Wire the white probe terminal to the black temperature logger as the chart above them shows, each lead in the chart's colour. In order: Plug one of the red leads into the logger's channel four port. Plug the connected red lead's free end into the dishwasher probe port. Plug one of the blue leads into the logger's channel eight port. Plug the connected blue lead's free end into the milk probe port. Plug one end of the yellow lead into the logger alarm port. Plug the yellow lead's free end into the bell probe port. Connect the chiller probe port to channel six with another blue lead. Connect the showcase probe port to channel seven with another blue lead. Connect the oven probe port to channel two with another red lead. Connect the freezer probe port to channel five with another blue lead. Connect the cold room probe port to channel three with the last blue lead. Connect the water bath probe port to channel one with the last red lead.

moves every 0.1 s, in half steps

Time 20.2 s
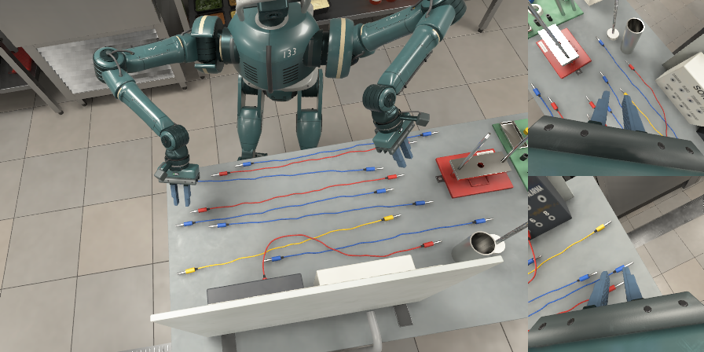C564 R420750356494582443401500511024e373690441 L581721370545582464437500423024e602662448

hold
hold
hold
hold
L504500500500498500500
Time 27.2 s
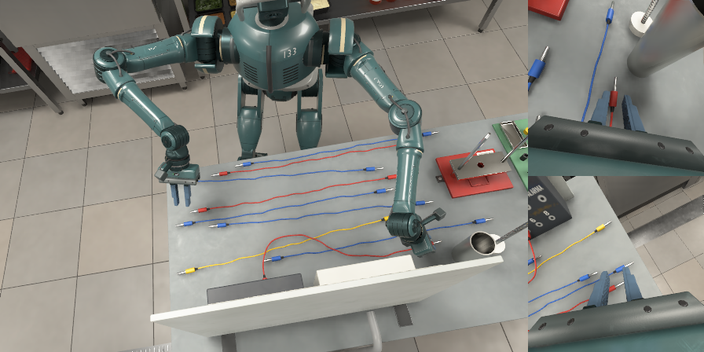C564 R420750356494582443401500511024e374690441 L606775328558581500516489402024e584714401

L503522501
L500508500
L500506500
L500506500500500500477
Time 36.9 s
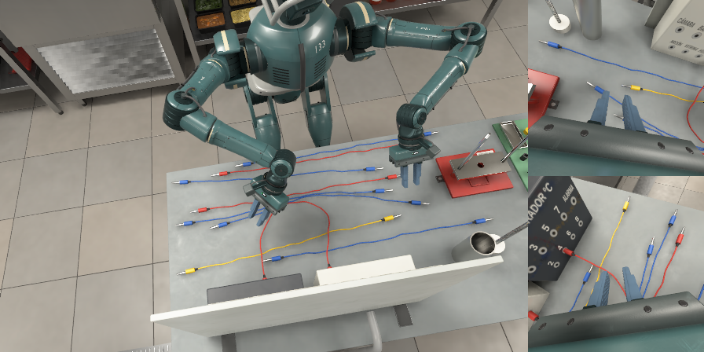C564 R481750341461582458427500568024e436686393 L596750368514582444403500475025e635698458

B500517560
R497500499500500500500 B501514549
B501510535
L499500498500500500500 B501506521
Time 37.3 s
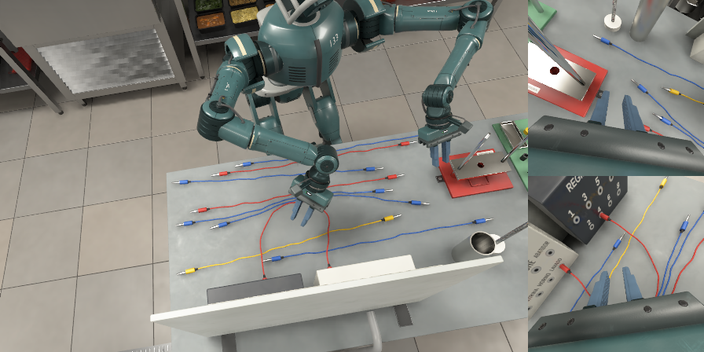C564 R509750340467582453418500557024e457686384 L619750384522582447408500461025e644698479

hold
hold
hold
hold
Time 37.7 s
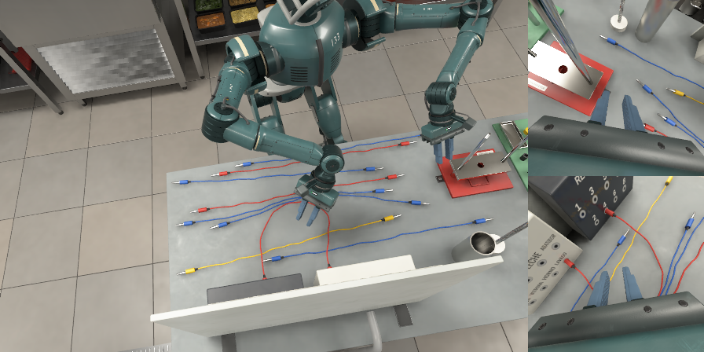C564 R511750340468582452417500556024e459686384 L621750385523582447408500460025e645698480

hold
R493506492500510500500
R484512484500520500500
R476520475500528500500
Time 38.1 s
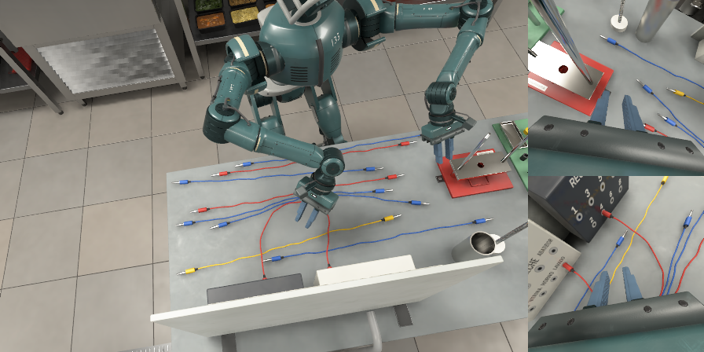C564 R510751338465582455421500561024e460687383 L621750386523582447408500460025e645698480

R472522472500534500500
R471524471500538500500
R471524471500538500500
R470522469498536501500
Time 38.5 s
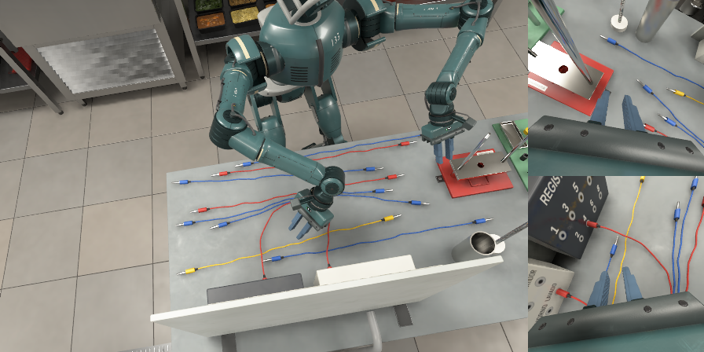C564 R504756332455582466440500580024e464691382 L621750386523582447408500460025e645698480

R470522469498536501500
R473522470500538500500
R474524471500538500500
R474522471498536501500
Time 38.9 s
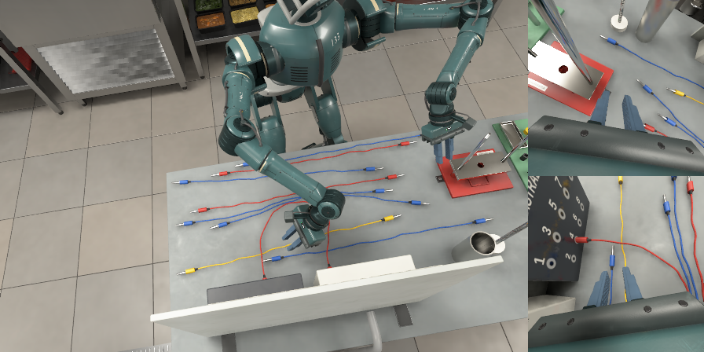C564 R498761326447582480464500593024e469698380 L621750386523582447408500460025e645698480

R474522471498534501500
R479518475499530498500
R484516481500524500500
R491508489500514500500
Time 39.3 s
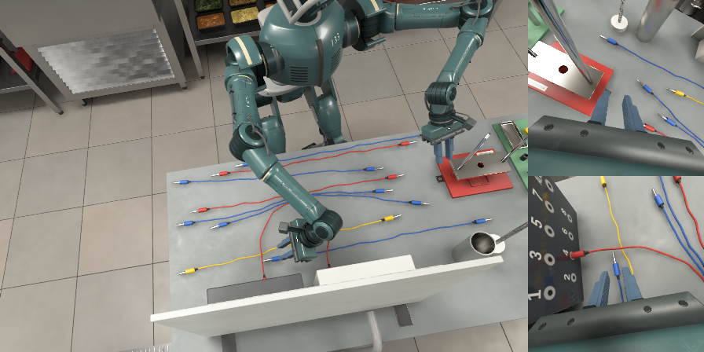C564 R494765321443582492485500599024e475704379 L621750386523582447408500460025e645698480

hold
hold
hold
R490532499498494501500
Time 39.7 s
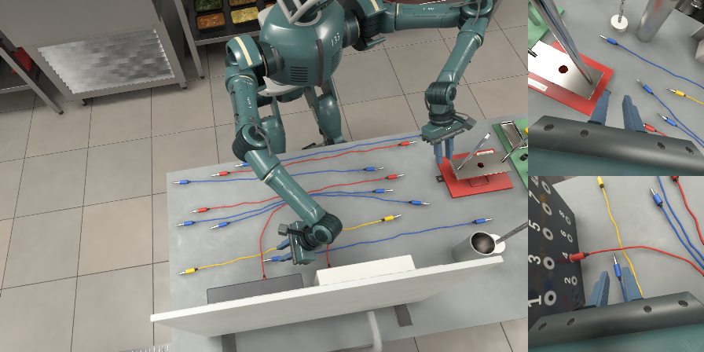C564 R493766320443582493487500599024e476705379 L621750386523582447408500460025e645698480

R481562499498492501500
R482566501500494500500
R490546499
R497524499
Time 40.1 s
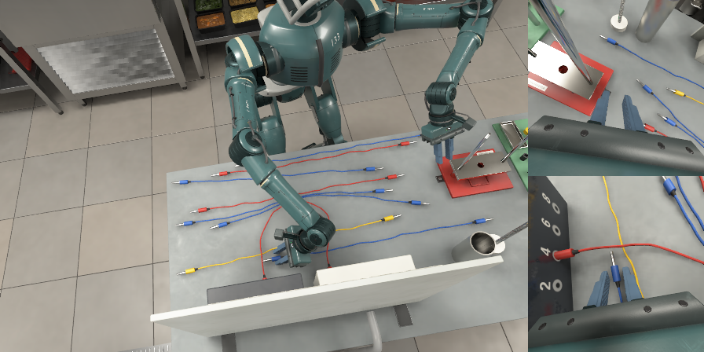C564 R490777320443582490484500599024e473710379 L621750386523582447408500460025e645698480

hold
R500502500
R500502500500498500476
hold
hold
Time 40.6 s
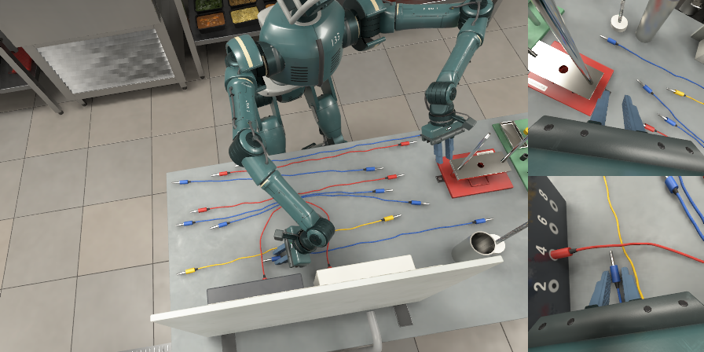C564 R490778320443582490483500599016e473710379 L621750386523582447408500460025e645698480

hold
hold
hold
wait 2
R507502500
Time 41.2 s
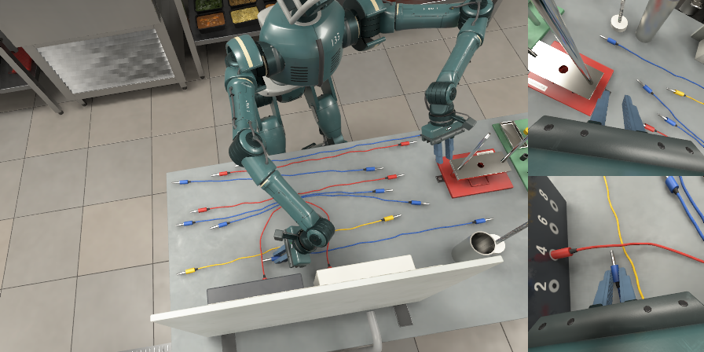C564 R490778320443582490483500599012e473710379 L621750386523582447408500460025e645698480

R515500503
R524500505
R526496505
R525474504
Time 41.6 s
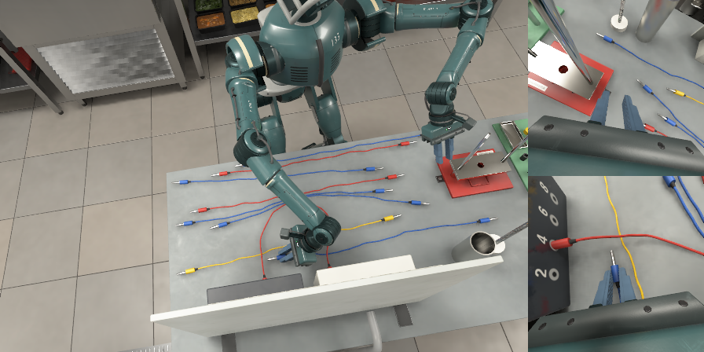C564 R495777321443582490483500598012e477711379 L621750386523582447408500460025e645698480

R520450502
R514442501
R508452502
R504472502
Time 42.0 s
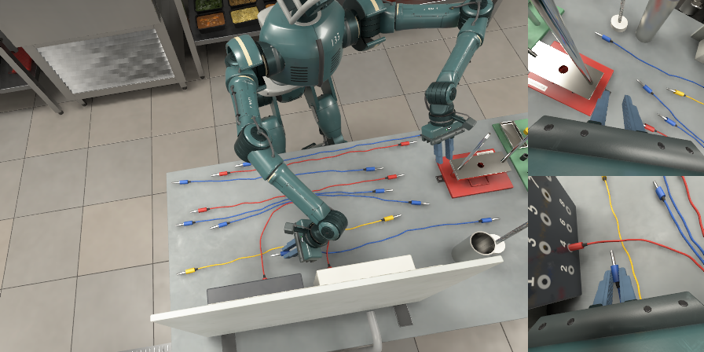C564 R498767321443582490483500598012e478706379 L621750386523582447408500460025e645698480

R501490502500502500500
R500500500
hold
R499500498500498500500
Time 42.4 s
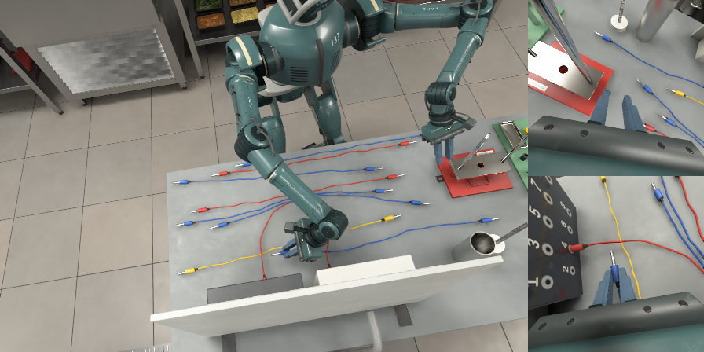C564 R498766321443582490483500599012e478705379 L621750386523582447408500460025e645698480

R490498499500490500500
R480496498500480500500
R470494497500472500500
R466492497500466500500
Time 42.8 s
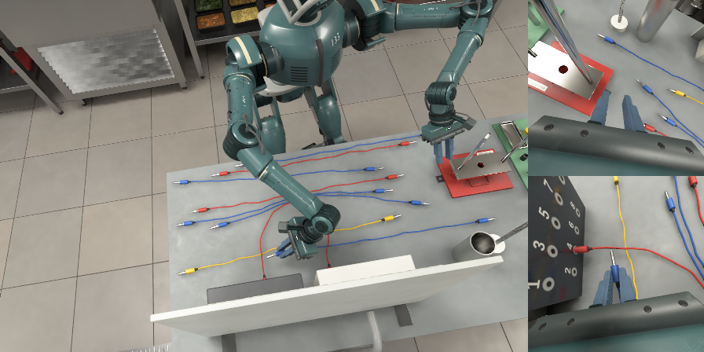C564 R493765321445582481468501595012e470702379 L621750386523582447408500460025e645698480

R462492499502462499500e430466507
R461492497503462501500
R461492497501462502500
R464494498500462500500e425492514
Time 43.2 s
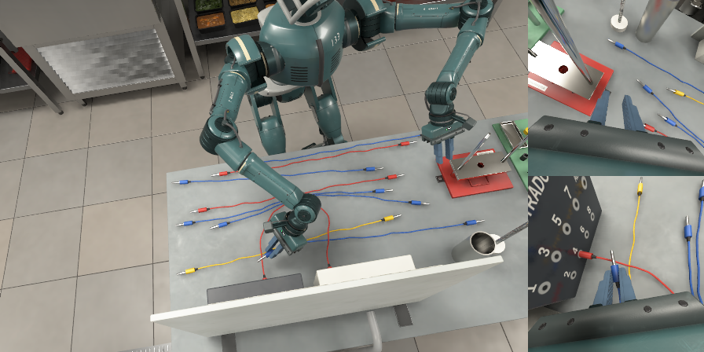C564 R485763320453582467442500582012e456696381 L621750386523582447408500460025e645698480

R464492498500462500500e421504516
R464492498500462500500
R464492498500462500500
R465492500500462500500
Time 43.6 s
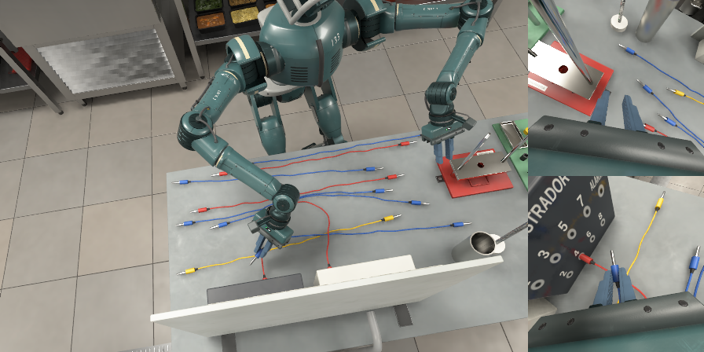C564 R478762320464581454422501562012e440696385 L621750386523582447408500460025e645698480

R465492500503462501500
R465494500503462501500e430514532
R465492500500462500500e428526535
R465494500500462500500
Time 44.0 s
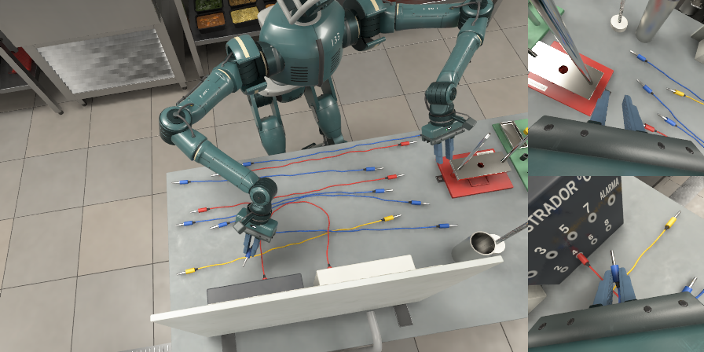C564 R470760320478582447408500539012e425699392 L621750386523582447408500460025e645698480

R466494501500462500500
R466492501500462500500
R466494497500462500500
R466496490500462500500
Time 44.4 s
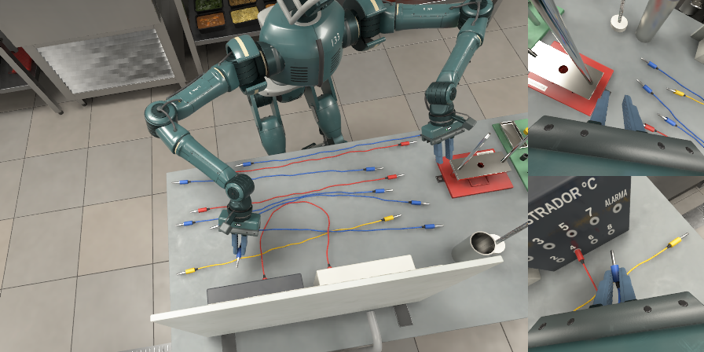C564 R463758319493581442401500511012e413703400 L621750386523582447408500460025e645698480

R465504476500460500500
R465514465500462500500
R472536461500470500500
R482554466500480500500
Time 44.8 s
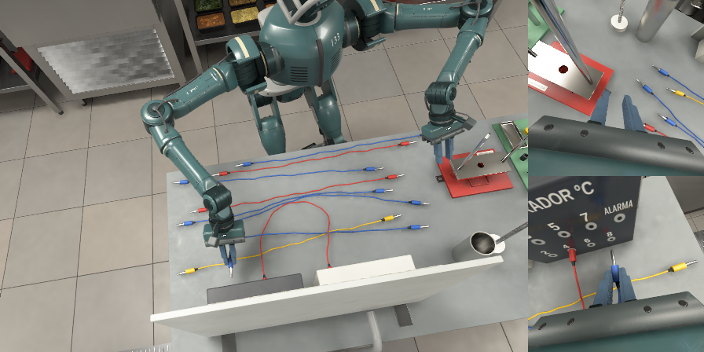C564 R457763312508581442401500487012e409706404 L621750386523582447408500460025e645698480

R494550474
R500534479
R502516487
hold
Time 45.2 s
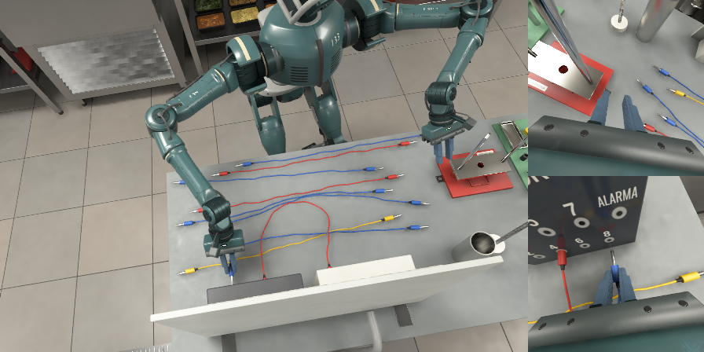C564 R457770309509581443401500485012e412708401 L621750386523582447408500460025e645698480

hold
hold
hold
R500498493501498502500
R503496485503498501500
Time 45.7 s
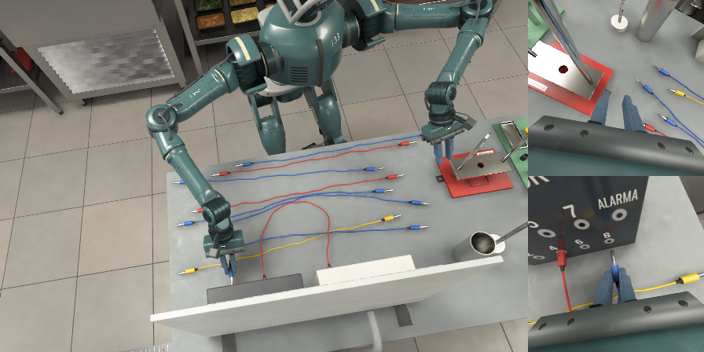C564 R457769308509582443401500484012e412707401 L621750386523582447408500460025e645698480

R506496478
R505498476
R504500475e520490483
R504500472
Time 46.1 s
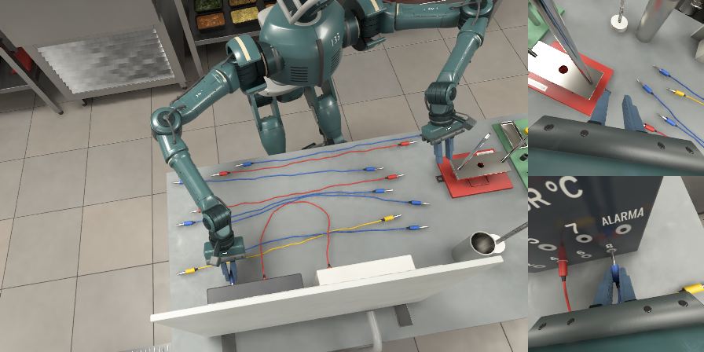C564 R458769303509582444401500484012e416706397 L621750386523582447408500460025e645698480

R505498469
R505498465
R505498462
R504498460
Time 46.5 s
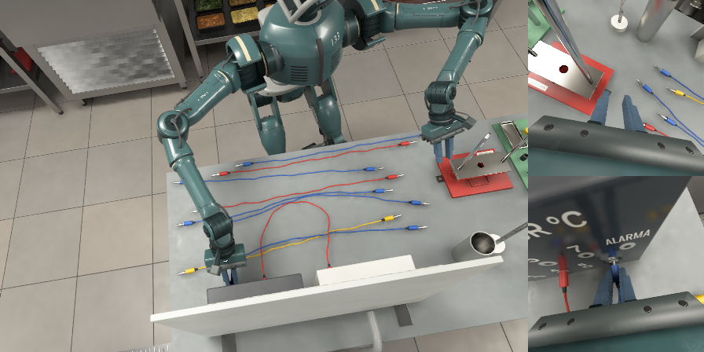C564 R459769298509583445401500484012e421706393 L621750386523582447408500460025e645698480

R503498466
hold
hold
hold
R500496493
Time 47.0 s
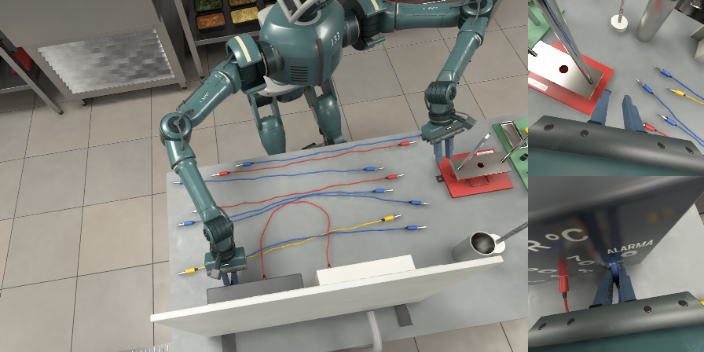C564 R459770296509584446401500484012e423706392 L621750386523582447408500460025e645698480

R500496500
R499496503
hold
hold
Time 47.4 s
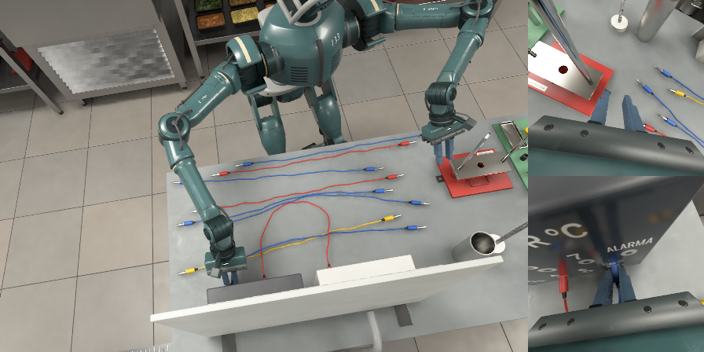C564 R459770296509583444401500484012e422706392 L621750385523582447408500460025e645698480

R501496502497500499512
hold
hold
hold
